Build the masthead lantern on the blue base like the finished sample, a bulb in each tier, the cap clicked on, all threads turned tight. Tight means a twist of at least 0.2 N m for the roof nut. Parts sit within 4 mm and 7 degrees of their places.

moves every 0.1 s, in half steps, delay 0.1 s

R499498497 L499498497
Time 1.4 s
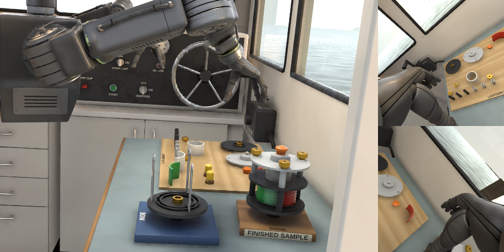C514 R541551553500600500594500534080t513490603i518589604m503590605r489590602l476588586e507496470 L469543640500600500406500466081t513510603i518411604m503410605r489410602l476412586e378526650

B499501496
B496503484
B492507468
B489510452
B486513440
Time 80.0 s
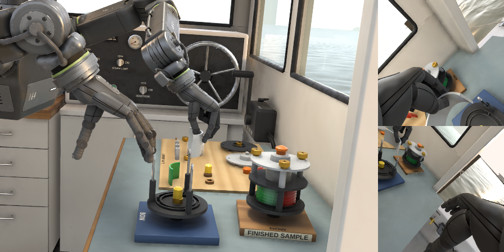C514 R477551410500600501597500523080t513490603i518589604m503590605r489590602l476588586e384531401 L513564493501600500400501503000t512467604i521456605m505455605r492465547l482465543e477495565

L498502504
L500512504503502497500e508520497
L501528503507504494500e515538495
L501552503e521558496
L499574502e524576495
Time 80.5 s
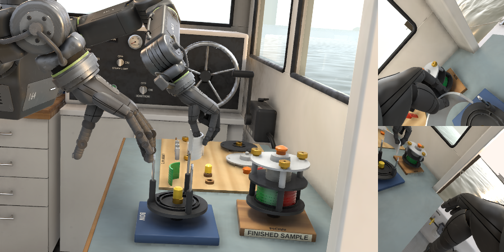C514 R477551410500600501597500523080t513490603i518589604m503590605r489590602l476588586e384531401 L513566493503600502400503504000t512467604i521456605m505455605r492465547l482465543e478497565

L498594504e524590495
L497604503e521598496
L497600503e518600494
L497588503
L497560503
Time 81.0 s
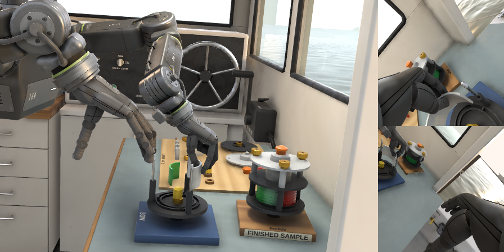C514 R477551410500600501597500523080t513490603i518589604m503590605r489590602l476588586e384531401 L513584493504600504400503505000t512467604i521456605m505455605r492465547l482465543e482512565

L497534503
hold
hold
hold
hold
hold
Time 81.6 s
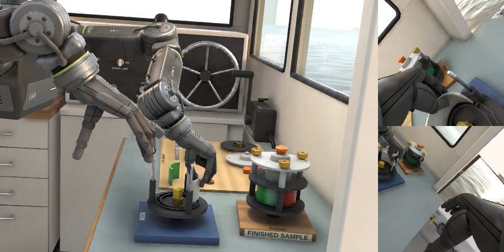C514 R477551410500600501597500523080t513490603i518589604m503590605r489590602l476588586e384531401 L513590493504600504400504505000t512467604i521456605m505455605r492465547l482465543e483519564

hold
L498498504
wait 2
L498498504501502498500
L499500502500502496500
L499504502500504496500
L499508502
L497510501
L497510501
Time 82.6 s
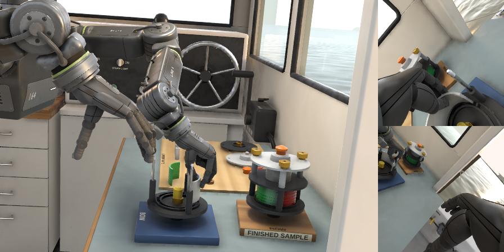C514 R477551410500600501597500523080t513490603i518589604m503590605r489590602l476588586e384531401 L513591493506600504400505506000t512467604i521456605m505455605r492465547l482465543e483520564

L495510502
L495512502
L497512503e501520503
L497510503
L498498504e500502496
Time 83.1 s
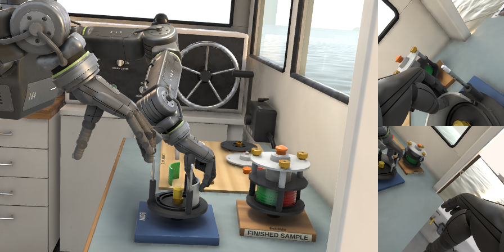C514 R477551410500600501597500523080t513490603i518589604m503590605r489590602l476588586e384531401 L513592493506600503400506507000t512467604i521456605m505455605r492465547l482465543e483521564

hold
hold
hold
hold
Lt503489496r500499500
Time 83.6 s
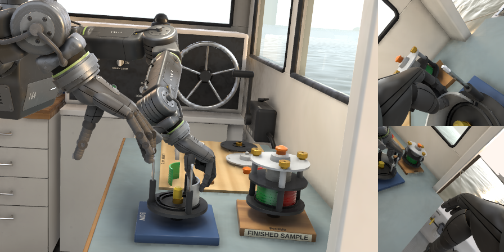C514 R477551410500600501597500523080t513490603i518589604m503590605r489590602l476588586e384531401 L513592493506600504400506506000t512467604i521456605m505455605r492465547l482465543e483521564

L497498501
L499492502
L499488502
hold
hold
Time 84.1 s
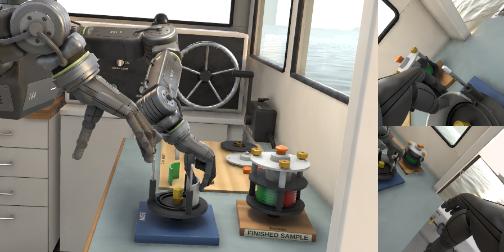C514 R477551410500600501597500523080t513490603i518589604m503590605r489590602l476588586e384531401 L513592493506600504400506506000t513467604i521456606m505455605r492464547l482465543e483521564

hold
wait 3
L499498502500502500500
L499500502
L499502502
L497504501
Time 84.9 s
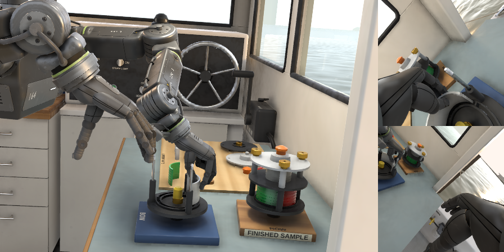C514 R477551410500600501597500523080t513490603i518589604m503590605r489590602l476588586e384531401 L513591493506600504400505507000t513467604i521456606m505455605r492464547l482465543e483520565

L497506503
L495508502
L495510502
L497512503e501520498
L498498504t501490496m500505497e500502496
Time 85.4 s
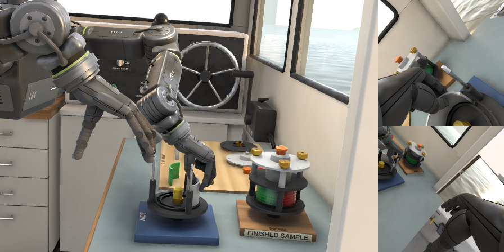C514 R477551410500600501597500523080t513490603i518589604m503590605r489590602l476588586e384531401 L513592493506600504400505507000t513467604i521456606m505455605r492464547l482465543e483521564

hold
hold
L499498502
hold
hold
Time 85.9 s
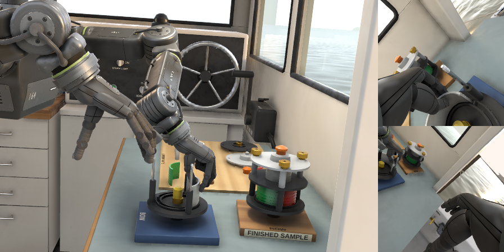C514 R477551410500600501597500523080t513490603i518589604m503590605r489590602l476588586e384531401 L513592493506600504400505507000t513467604i521456605m506455605r492464547l482465543e483521564

L497492503
L497486501
hold
hold
L498494504
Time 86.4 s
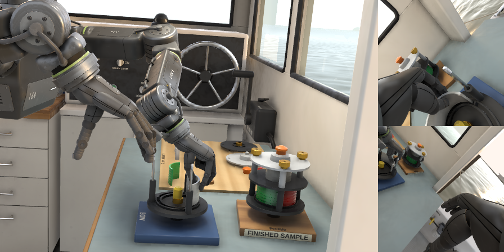C514 R477551410500600501597500523080t513490603i518589604m503590605r489590602l476588586e384531401 L513591493506600504400505507000t513467604i521456605m506455605r492464547l482465543e483520565

hold
hold
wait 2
L499498502497500501500
L501498503495502502500
L501502503494502504500
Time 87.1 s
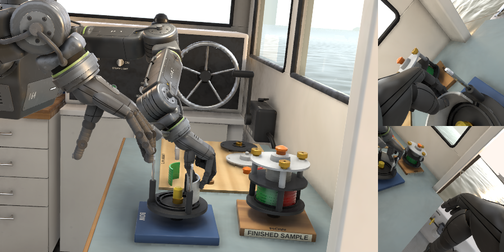C514 R477551410500600501597500523080t513490603i518589604m503590605r489590602l476588586e384531401 L513591493506600503400505507000t513467604i521456605m506455605r492464547l482465543e483520565

L501506503
L497508503
L495508502
L495510502
L495512502
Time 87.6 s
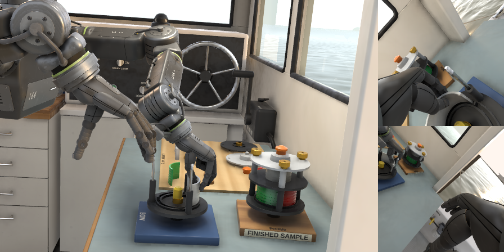C514 R477551410500600501597500523080t513490603i518589604m503590605r489590602l476588586e384531401 L513592493504600501400504508000t513467604i521456605m506455605r492464547l482465543e483521566

L497512501
L497510501
hold
hold
hold
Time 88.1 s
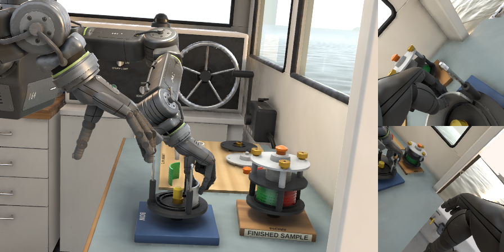C514 R477551410500600501597500523080t513490603i518589604m503590605r489590602l476588586e384531401 L513594493504600501400504508000t513467604i521456605m506455605r492464547l482465543e483523566

Lt501493498i499504499m499503499
Lt500498500i500501500m500501500
Lt500501500i500499500m500499500
Lt500501500i500498500m500499500
Lt500502500i500498500m500498500
Lt500502500i500497500m500497500
Lt500505500i500493500m500495500r500500501l500500501
Lt500504500m500495500r500500503l500502504
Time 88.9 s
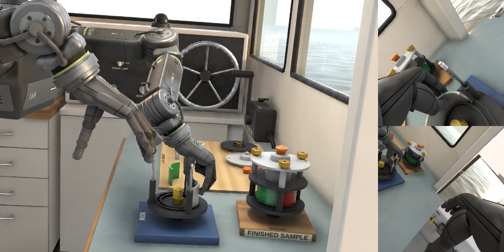C514 R477551410500600501597500523080t513490603i518589604m503590605r489590602l476588586e384531401 L513594493504600501400504508004t512470604i521453606m506453605r492464547l482465543e483523566

Li499496500r500501503l500501504
Lr500502505
L498490504r500501503l501501503
L498468504r500500503
L501442507r500500502l501501502
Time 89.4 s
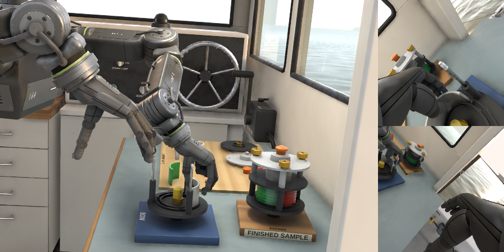C514 R477551410500600501597500523080t513490603i518589604m503590605r489590602l476588586e384531401 L513594493504600501400504508013t512473604i520448606m506448605r492466552l482467547e483523566

L509420521500504500500e502452527
L520410541500506500500t500502500i500498499m500498500r500500502l500500501e502442546
L540416571500510500500r500500501l500500501
L556430595499512502500t500502500i500498500
L567448615499514502500r500501501
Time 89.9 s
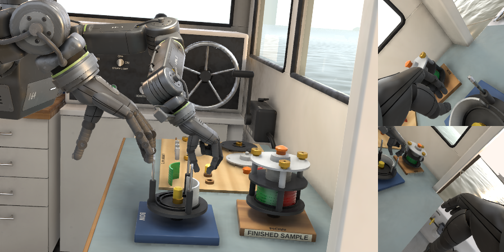C514 R477551410500600501597500523080t513490603i518589604m503590605r489590602l476588586e384531401 L517580499504600501401504511016t512475604i520446605m506446605r492466555l482468549e484513577

L573464626499516502500e494482619
L576478629499516502500e488490616
L577490632499518502500e484500610
L577498632499518502500e481508603
L577506632500518500500e478512593
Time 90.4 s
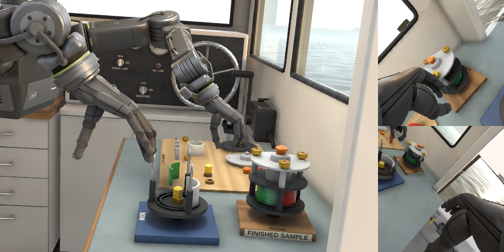C514 R477551410500600501597500523080t513490603i518589604m503590605r489590602l476588586e384530401 L531574522502600500402502522017t512476604i520446606m506446605r492466556l482468550e482511599

L577512632500518500500
L577518632500518500500
L576524629500518500500
L576532629500518500500
L575540627502516501500
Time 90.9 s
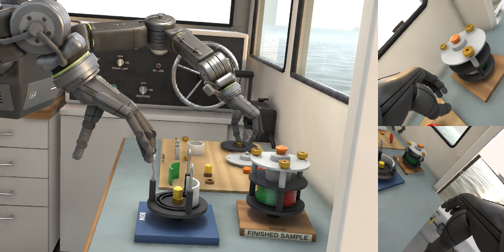C514 R477551410500600501597500523080t513490603i518589604m503590605r489590602l476588586e384531401 L544577543501600500405501532017t512476604i520446606m506446605r492466556l482468550e478514611

L574550624502516501500
L569564615500514500500
L559574603500514500500e503558499
L544578577
L526568552501508498500
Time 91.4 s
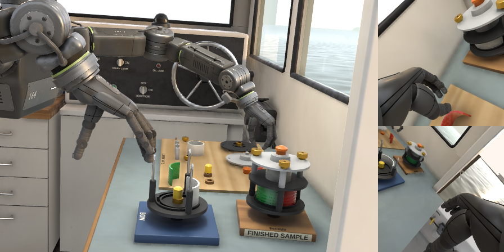C514 R477551410500600501597500523080t513490603i518589604m503590605r489590602l476588586e384531401 L558587565500600500409500542017t512476604i520446606m506446605r492466556l482468550e477524616

L513546527
hold
hold
hold
hold
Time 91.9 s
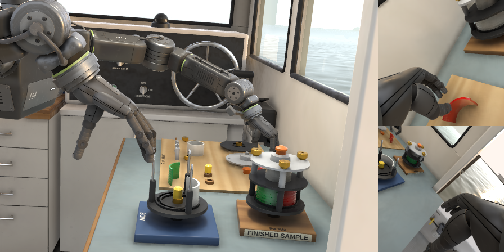C514 R477551410500600500597500523080t513490603i518589604m503590605r489590602l476588586e384531401 L562596572500600500411500545017t512476604i520446606m506446605r492466556l482468550e477529615

L500518500
L500534500500498500500
L500546500
L498546499t500497500i500503500m500502500
L497542501t500495500i500506500m500505500
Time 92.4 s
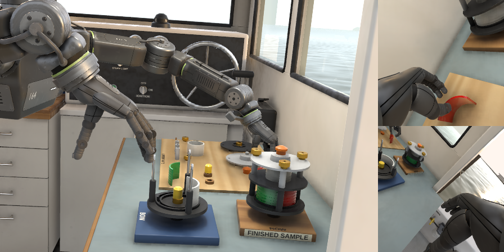C514 R477551410500600501597500523080t513490603i518589604m503590605r489590602l476588586e384531401 L562600572500600500410500544017t512476604i520446606m506446605r492466556l482468550e478532614

L497536501
L497524501t500495500i500506500m500505500
L497514501t500496500i500506500m500505500
Lt500496500i500506500m500505500
Lt500495500i500505499m500505500
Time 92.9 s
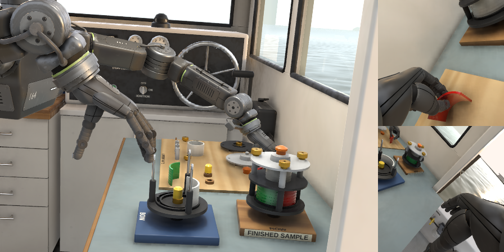C514 R477551410500600501597500523080t513490603i518589604m503590605r489590602l476588586e384531401 L562606571500600500410500544002t512469605i520455606m506454605r492466556l482468550e478536612

Lt500497500i500502499m499505500
Lt501495498i499503499m499501499r500500499
Lt501490496i499505498m499503497r500500498l500499499
Lt502488495i498506498m500503497r500500497l501500498
L497494501i498507498m500505498
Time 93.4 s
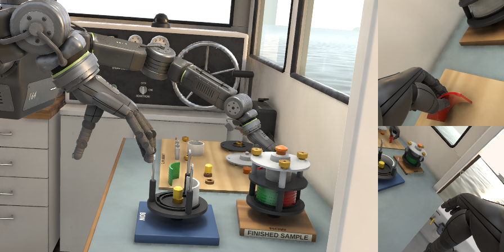C514 R477551410500600501597500523080t513490603i518589604m503590605r489590602l476588586e384531401 L562606571500600500410500544000t512467604i520456606m505455605r492466554l482467549e478536612

L497472501500504500500i498506498m500505498r500500498l501500498
L494442498500510500500t501490497r500500498l500500498
L486406488500522500500r500500498e495456522
L475382472500532500500e494444524
L461372453500542500500r500500498l500500498
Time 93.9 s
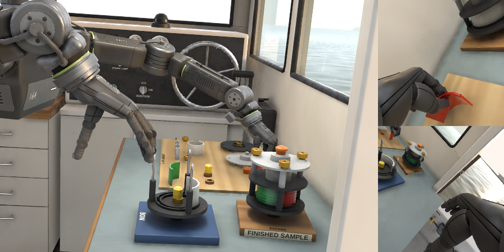C514 R477551410500600501597500523080t513490603i518589604m503590605r489590602l476588586e384531401 L561596570500600500414500551000t512467604i520457606m506455605r492467551l482467546e477531615

L448376437499548502500
L437388422499552502500
L430404412499556502500r500499498l500499499
L425418406500556500500
L422430402500556500500e506474485
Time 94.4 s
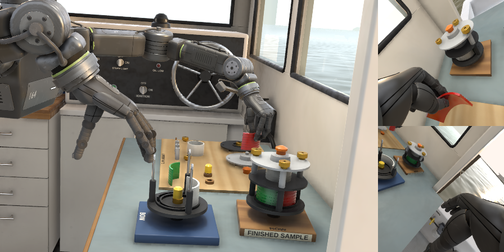C514 R477551410500600501597500523080t513490603i518589604m503590605r489590602l476588586e384530401 L552577558500600500432500574000t512467604i520457606m506455605r492466549l482467544e476523617

L420442401497556501500e508478480
L420450401497556501500t502489496r499499499l500499499
L419458399497556501500
L419462399499556502500
L419468399499554502500
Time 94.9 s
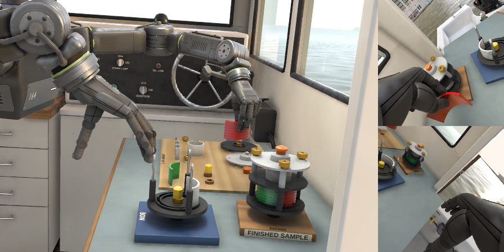C514 R477551410500600501597500523080t513490603i518589604m503590605r489590602l476588586e384531401 L536566537500600500466500594000t512467604i520457606m506455605r491465547l482465543e478519613

L420472397499554502500
L418476396498554499500e521496439
L416480395498556499500
L414484395498556499500
L413486392499554502500
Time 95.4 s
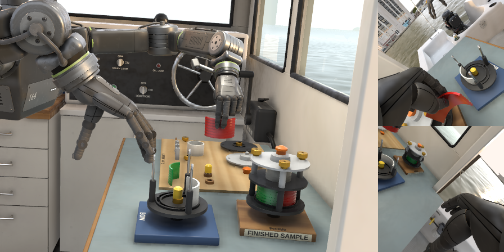C514 R477551410500600500597500523080t513490603i518589604m503590605r489590602l476588586e384531401 L523562519500600500497500600000t512467604i520457606m506455605r491465547l482465543e481519605

L411490387499554502500
L408494383499554502500e515504398
L405502380498552499500
L406508383498548499500
L418518401498540499500
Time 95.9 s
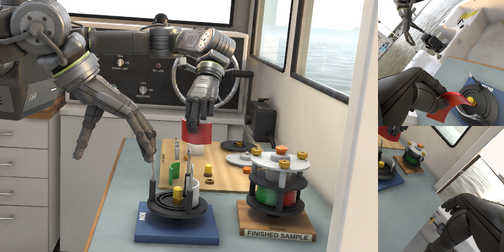C514 R477551410500600500597500523080t513490603i518589604m503590605r489590602l476588586e384531401 L506561497500600500532500595000t512467604i520457606m506455605r491465547l482465543e484520587

L435522423499532502500
L459518453
hold
L490504494498504499500
hold
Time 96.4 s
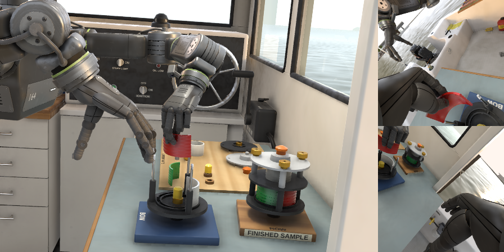C514 R477551410500600501597500523080t513490603i518589604m503590605r489590602l476588586e384531401 L496564484499600500548501588000t512467604i520457606m506455605r491465547l482465543e484523574

hold
hold
L497502501497498503500
L497506503496494505500
L497510503494492508500
L497514503492490508500
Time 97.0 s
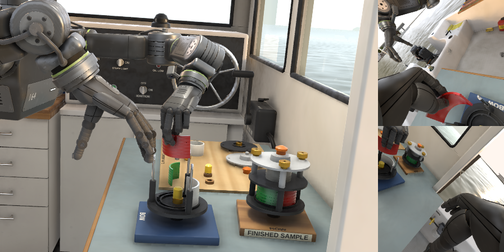C514 R477551410500600501597500523080t513490603i518589604m503590605r489590602l476588586e384531401 L496565484498600498547503588000t512467604i520457606m506455605r491465547l482465543e485524574

L497524503492492508500e501520507
L497536503493494506500e500522511
L497556503496496505500
L497576503
L498588504
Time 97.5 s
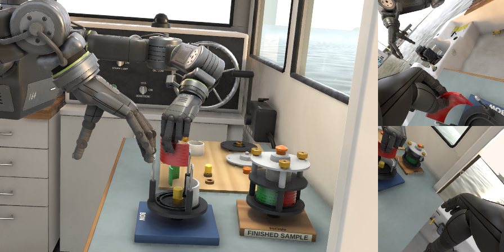C514 R477551410500600501597500523080t513490603i518589604m503590605r489590602l476588586e384531401 L496570484494600494543508590000t512467604i520457606m506455605r491465547l482465543e485527576

L498594504
L498588504
L497576503e493540491
L497550503
L497528503
